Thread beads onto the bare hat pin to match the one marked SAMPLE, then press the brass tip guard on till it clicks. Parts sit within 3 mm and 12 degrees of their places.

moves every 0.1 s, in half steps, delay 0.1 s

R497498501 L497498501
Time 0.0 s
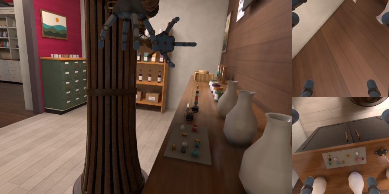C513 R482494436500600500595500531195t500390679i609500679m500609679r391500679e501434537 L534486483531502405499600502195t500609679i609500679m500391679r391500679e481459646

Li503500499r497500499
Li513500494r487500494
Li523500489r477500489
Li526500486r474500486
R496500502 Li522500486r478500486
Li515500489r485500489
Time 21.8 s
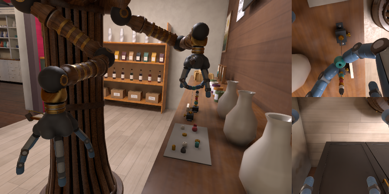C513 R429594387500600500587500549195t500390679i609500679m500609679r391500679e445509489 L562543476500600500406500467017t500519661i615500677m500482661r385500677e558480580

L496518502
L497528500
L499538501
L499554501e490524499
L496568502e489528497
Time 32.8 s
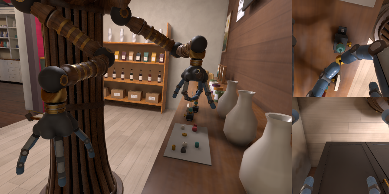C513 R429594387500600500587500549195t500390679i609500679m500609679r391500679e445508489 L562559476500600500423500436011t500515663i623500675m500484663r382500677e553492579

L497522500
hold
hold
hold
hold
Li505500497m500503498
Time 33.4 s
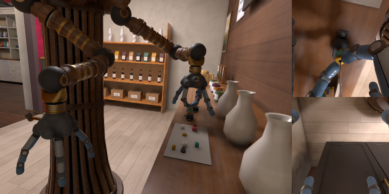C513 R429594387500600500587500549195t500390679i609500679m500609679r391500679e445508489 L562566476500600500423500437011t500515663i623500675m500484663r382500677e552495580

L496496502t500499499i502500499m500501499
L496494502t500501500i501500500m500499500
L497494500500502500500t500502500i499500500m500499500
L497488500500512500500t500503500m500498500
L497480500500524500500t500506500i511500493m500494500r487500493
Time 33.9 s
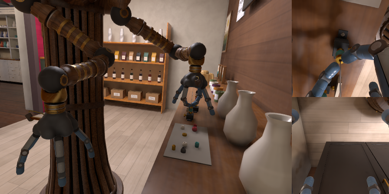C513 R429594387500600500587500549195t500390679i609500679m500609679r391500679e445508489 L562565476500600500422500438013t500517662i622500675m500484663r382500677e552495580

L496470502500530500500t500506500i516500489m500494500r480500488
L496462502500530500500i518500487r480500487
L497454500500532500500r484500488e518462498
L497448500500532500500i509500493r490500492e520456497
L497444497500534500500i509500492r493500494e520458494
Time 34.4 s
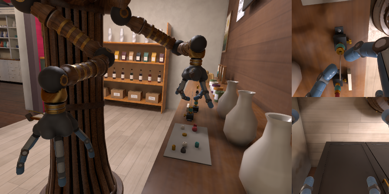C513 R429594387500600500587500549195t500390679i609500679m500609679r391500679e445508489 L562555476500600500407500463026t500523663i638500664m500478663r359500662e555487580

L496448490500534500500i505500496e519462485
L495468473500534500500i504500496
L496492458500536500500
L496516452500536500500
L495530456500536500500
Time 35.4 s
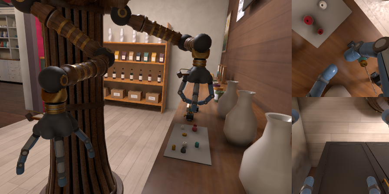C513 R429594387500600500587500549195t500390679i609500679m500609679r391500679e445508489 L561558457500600501405500532026t500523662i646500657m500477663r354500658e563479562

L495534459499534499500
L495534462499534499500
L493534463500532500500
L495532470500532500500e501504462
L497526477499530499500e501500470
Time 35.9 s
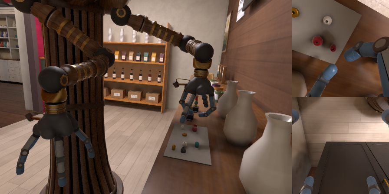C513 R429594387500600500587500549195t500390679i609500679m500609679r391500679e445509489 L560568446500600501421499562026t500523662i646500657m500477663r354500658e564481549

L497520486499528499500e500502480
L496516493497526500500e500502486
L497508497499516499500e498504493
Le498504496
L497498500500500500500
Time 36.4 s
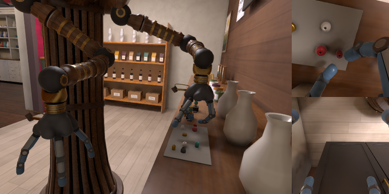C513 R429594387500600500587500549195t500390679i609500679m500609679r391500679e445508489 L560573443500600500437500577026t500523662i646500657m500477663r354500658e564481545

hold
hold
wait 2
L496516502
L496532502
L496534502
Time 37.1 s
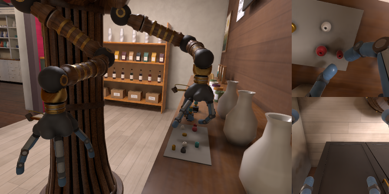C513 R429594387500600500587500549195t500390679i609500679m500609679r391500679e445508489 L560575443500600500436500577026t500523662i646500657m500477663r354500658e563482544

L497528500
L497516500e498506493
Le501498496
L496500502t500500501
hold
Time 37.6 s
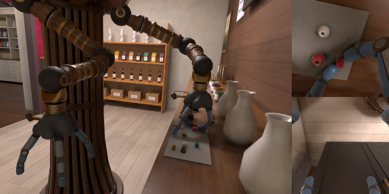C513 R429594387500600500587500549195t500390679i609500679m500609679r391500679e445509489 L560581442500600500436500577025t500523662i646500657m500478662r354500658e562485544

Lt500498501m500502501
Lt500496501m500504501
hold
Lt500495500m500505500
Lt500495500m500505500
Lt500495500
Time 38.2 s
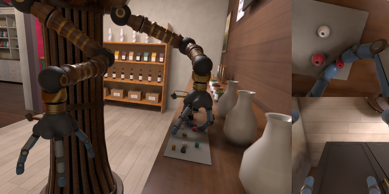C513 R429594387500600500587500549195t500390679i609500679m500609679r391500679e445509489 L560581442500600500436500577014t500517662i646500657m500483662r354500658e562485544

Lt500501500m500500501
Lt500500499i498500502m500502498r502500501
Lt500498498i493500506m500505496r507500506
Lt500497498i492500506r508500506
L496498502i492500506r508500506
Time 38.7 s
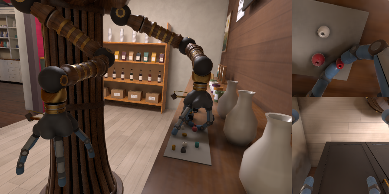C513 R429594387500600500587500549195t500390679i609500679m500609679r391500679e445509489 L560581442500600500436500577011t500515662i642500661m500485661r358500661e562485544

L497492500i492500506m500504498r508500506
L499488501i492500506r508500505
L499484501i492500505r508500505
L496482502i492500505r508500505
L496476502i492500505r508500505
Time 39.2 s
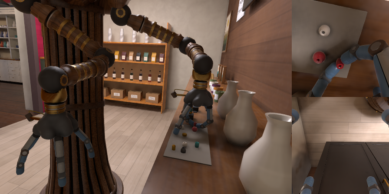C513 R429594387500600500587500549195t500390679i609500679m500609679r391500679e445509489 L560579442500600500436500577010t500515662i631500668m500485662r371500669e563485544

L497470503500498500500i492500505r508500505
L497462506500492500500i491500505r509500504
L499456510500482500500i491500504r508500504e506482508
L499452516500476500500i492500504e506482514
L496452521500472500500e503486520
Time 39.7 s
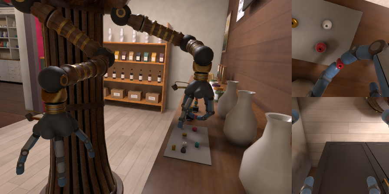C513 R429594387500600500587500549195t500390679i609500679m500609679r391500679e445508489 L560569444500600500429500571010t500515662i619500675m500485662r383500676e564481546

L498454526500470500500
L499456530500468500500
L499458535501466501500
L498460537501466501500
L499462538500466500500e499490533
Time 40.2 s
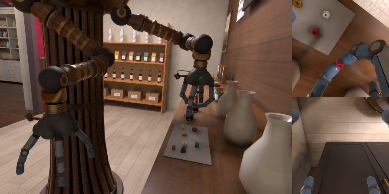C513 R429594387500600500587500549195t500390679i609500679m500609679r391500679e445508489 L560557452500600500411500545010t500515662i615500677m500485662r384500677e564478555

L499460538500466500500
L498460537500466500500
L498462537501466501500
L499462538501466501500
L498464540503466500500
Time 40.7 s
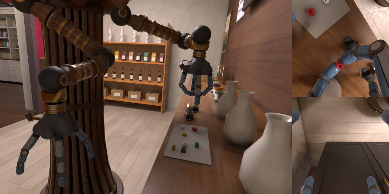C513 R429594387500600500587500549195t500390679i609500679m500609679r391500679e445509489 L561547463500600499401500513010t500515662i615500677m500485662r384500677e563476566

L500472541501466499500e494492533
L499480538500468500500
L499488535501470501500
L498496531501470501500
L498502523500470500500
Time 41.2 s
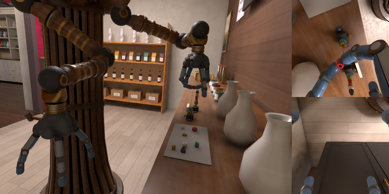C513 R429594387500600500587500549195t500390679i609500679m500609679r391500679e445508489 L562541473500600500402500482010t500515662i615500677m500485662r384500677e561476576

L498504517500474500500
L499502510500486500500
hold
hold
hold
L496498502
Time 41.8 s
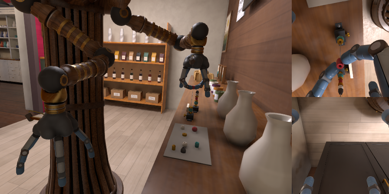C513 R429594387500600500587500549195t500390679i609500679m500609679r391500679e445508489 L562542476500600500406500467010t500515662i615500677m500485662r384500677e558479580

hold
L496502502
L496508502e501498496
L496514502
L497520500
L497534500
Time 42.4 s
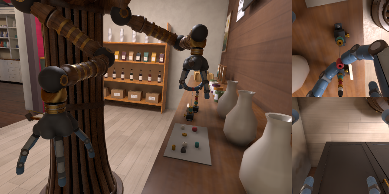C513 R429594387500600500587500549195t500390679i609500679m500609679r391500679e445508489 L562545476500600500406500467010t500515662i615500677m500485662r384500677e558479580

L496546502
L496560502
L497568500e490530496
L496558502e493522496
L496540502
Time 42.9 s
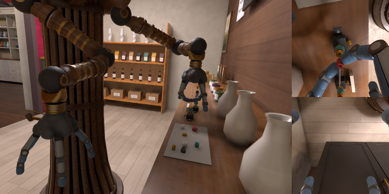C513 R429594387500600500587500549195t500390679i609500679m500609679r391500679e445509489 L561561476500600500406500467010t500515662i615500677m500485662r384500677e556486580

L497520500
hold
hold
hold
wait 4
L497496500t500499499m500502499
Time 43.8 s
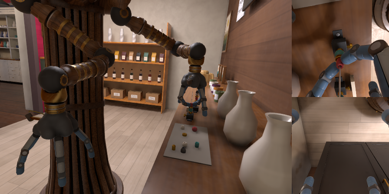C513 R429594387500600500587500549195t500390679i609500679m500609679r391500679e445509489 L562565476500600500406500467010t500515662i615500677m500485662r384500677e554489580

Lt500499500m500501500
L497496500t500501500m500499500
L496492502t500502500m500498500
L496476502500504500500t500503499m500497499
L497456500500506500500t500503500m500497500
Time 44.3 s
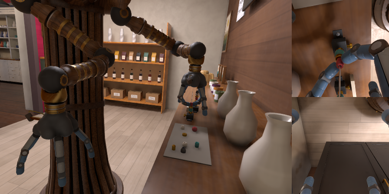C513 R429594387500600500587500549195t500390679i609500679m500609679r391500679e445509489 L561564476500600500406500467014t500517662i615500677m500483662r384500677e555489580

L497432500500508500500t500506500i513500494m500493500r487500494e517462494
L497418494500510500500t500506501i517500491m500494501r481500489
L496432466500510500500i517500490r481500489
L496458438501510499500i515500490r486500490
L495496421503510500500i514500489r488500490e526492414
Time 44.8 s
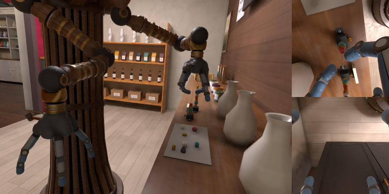C513 R429594387500600500587500549195t500390679i609500679m500609679r391500679e445509489 L561546471500600499403500476028t500524662i632500668m500476662r365500666e559480577

L494528414500510500500i511500491r494500495e518506412
L488540411500512500500m500499500r492500493e509520412
L482542414499512499500i503500497e505520411
L474542417499510499500i503500497e499520417
L466542420499510499500r495500496e495522418
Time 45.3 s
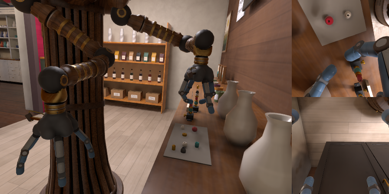C513 R429594387500600500587500549195t500390679i609500679m500609679r391500679e445509489 L559555447500600501401500486029t500524662i640500662m500476662r358500661e563481553

L457542423499510499500i503500497e491522420
L452542426496510499500i503500497r497500497e487524424
L450542430496510499500i503500497e484522427
L452542437499510499500
L464538454499510499500i505500496
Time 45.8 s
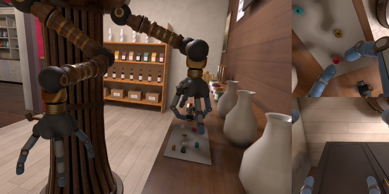C513 R429594387500600500587500549195t500390679i609500679m500609679r391500679e445508489 L547567426500600501400500496029t500524662i637500665m500475662r354500658e561487530

L477532472499508499500
L488518489497506500500
L494504500497502500500i505500496
Li505500496
hold
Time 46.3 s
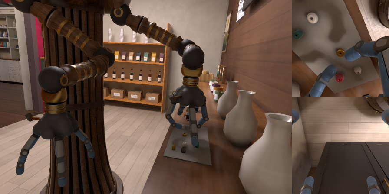C513 R429594387500600500587500549195t500390679i609500679m500609679r391500679e445508489 L543573421500600500400500501029t500524662i643500660m500475662r354500657e558490523

L496500499
L496514499i502500498
L497528500
L497530503e494510494
L497524503
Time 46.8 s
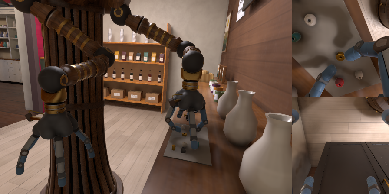C513 R429594387500600500587500549195t500390679i609500679m500609679r391500679e445508489 L543577420500600500400500501029t500524662i644500659m500475662r354500657e557492523

L499512501
hold
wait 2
Lt500496500i502500498m500504500
hold
L496498502t500496500m500504500
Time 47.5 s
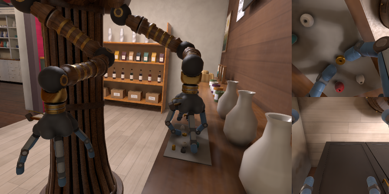C513 R429594387500600500587500549195t500390679i609500679m500609679r391500679e445508489 L543580420500600500400500501028t500523662i644500659m500476662r354500657e556493523

Lt500496500m500505500
Lt500496500
Lt500496500m500505500
Lt500495500m500505500
Lt500500499m500501500
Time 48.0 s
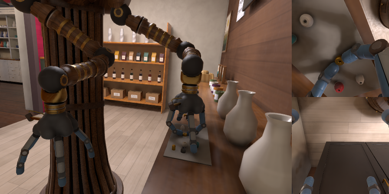C513 R429594387500600500587500549195t500390679i609500679m500609679r391500679e445508489 L543580420500600500400500501015t500517663i643500660m500482663r354500657e556493523

Lt500499498i501500499m500503497r503500502
Lt500498497i497500502m500505495r507500506
Lt500497498i495500504m500505496r508500506
L497498500t500497499i495500504m500504498r508500506
L497492500500496500500i498500502r508500506
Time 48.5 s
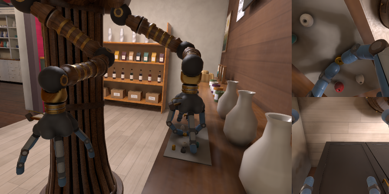C513 R429594387500600500587500549195t500390679i609500679m500609679r391500679e445508489 L543580421500600500400500501013t500516662i637500665m500484662r360500662e557493523

L497480500500488500500r507500505
L499460507500482500500t500497498i499500500m500505497r507500505
L502440516500478500500t500496498i497500502r508500505e512482511
L509428534501478499500i495500503r508500505e518474528
L515426556500478500500i492500505r508500505e518478550
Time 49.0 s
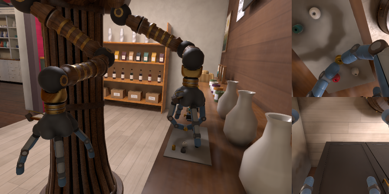C513 R429594387500600500587500549195t500390679i609500679m500609679r391500679e445508489 L544572422500600500401500488012t500516663i633500668m500484662r371500670e558491525

L522432576500476500500r509500505e516482570
L525440587501476501500i493500504e512484580
L526444591501476501500i494500503e508484582
L528446590501476501500r503500501e503486583
L526446588503476500500i496500502r503500501e501484581
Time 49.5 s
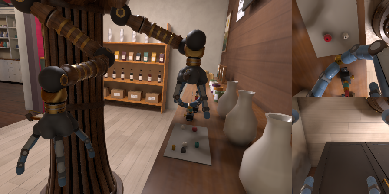C513 R429594387500600500587500549195t500390679i609500679m500609679r391500679e445508489 L550554442500600499406500466012t500516663i623500674m500484663r382500676e562486546

L525446590503476500500i495500502e496482579
L526450591501476501500e492484581
L528458593501476501500e486486581
L523476580501478501500t500496497i498500501e483494570
L517496560503480500500
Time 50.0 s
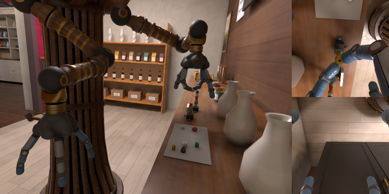C513 R429594387500600500587500549195t500390679i609500679m500609679r391500679e445508489 L559541467501600499416500445012t500516663i617500676m500484663r384500677e560482571

L509508537503486500500
L503504514501494501500t500497497m501505497r499500500
Lt500498498i505500498m501503498r495500498
Li509500495r491500496
L497498503501500499500i511500494r490500494
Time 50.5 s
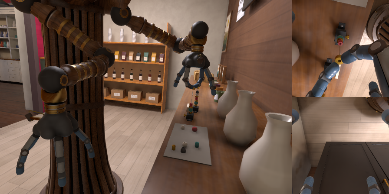C513 R429594387500600500587500549195t500390679i609500679m500609679r391500679e445508489 L562541476500600499423499437012t500516663i617500677m500484663r383500677e557483579

L496500504i509500495r491500495
L494504503i507500496r493500496
L496508502
L497512500
L497520500
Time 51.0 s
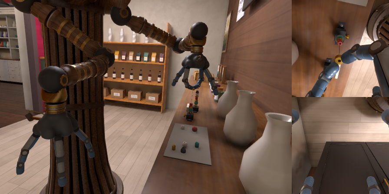C513 R429594387500600500587500549195t500390679i609500679m500609679r391500679e445508489 L561542476500600500423500436012t500516663i629500670m501484663r370500670e557484580

L496530502
L497540503i501500499m499502499r499500499
L499552501e490522502
L496552502e492520500
L496540502e493518499
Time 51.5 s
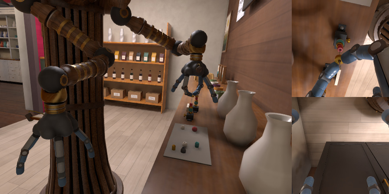C513 R429594387500600500587500549195t500390679i609500679m500609679r391500679e445508489 L561553476500600500423500436012t500515662i630500669m500483663r369500669e554488580

L497524500m500504498
L497508500i499500501m500503498r501500501
Li500500501
hold
Lr500500499
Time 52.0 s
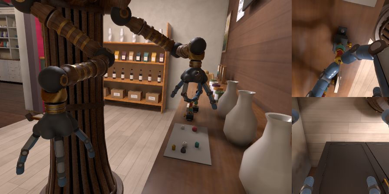C513 R429594387500600500587500549195t500390679i609500679m500609679r391500679e445509489 L561559476500600500423500436012t500515662i631500669m500484663r369500669e553491580

Lt500499500m500502499r500500499
L496496502t500500501m500501500r499500500
Lt500501500m500499500r499500500
L497494500t500502499m500498500
L497484500500506500500t500503499i501500499m500497500r500500499
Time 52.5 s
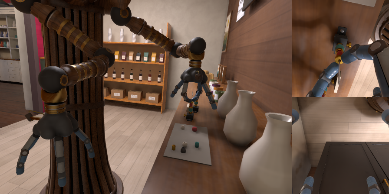C513 R429594387500600500587500549195t500390679i609500679m500609679r391500679e445509489 L561559476500600500423500436012t500516663i631500670m500484663r368500669e553491580

L497468500500518500500t500508500i508500494m500492500r492500495
L497448497500526500500i511500492r489500492
L495428487500530500500i511500491r489500492e526450484
L495432465500530500500i508500493r493500494
L493454435500532500500r495500496
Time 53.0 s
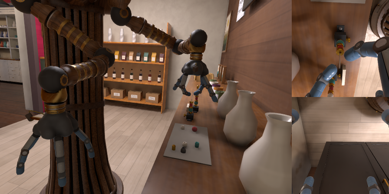C513 R429594387500600500587500549195t500390679i609500679m500609679r391500679e445509489 L561548475500600500413500451028t500524663i642500662m500476663r359500662e557484579

L491478414501534501500i503500497r497500497
L491494405500534500500e526482403
L489504404499534499500i503500497e519486405
L484508407499534499500i507500494e512494404
L481516410499534499500e506498406
